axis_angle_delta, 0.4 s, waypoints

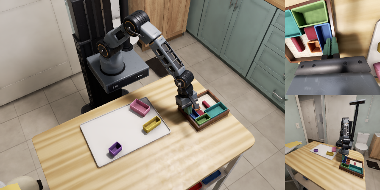R 594 158 915, 33 3 -94, -1 -100 -4, 2. Base. Camera 1104 -433 1930, -54 34 -77, 53 85 0

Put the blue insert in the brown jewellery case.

position: 0.0 0.0 -0.1; rotation: 0.03 -1.00 0.01 0.1; gripper: 1.4
base: 0.0 0.0 0.0
